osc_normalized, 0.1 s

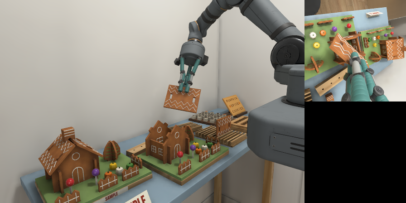R 494 -63 266, -16 54 -82, -49 68 54, 13. Base. Camera -9 572 381, 72 -66 -19, -68 -73 -4

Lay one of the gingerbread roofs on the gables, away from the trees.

[0.003, 0.100, -0.036, 0.042, 0.047, -0.094, 0.87, 0.000, 0.000, 0.000]
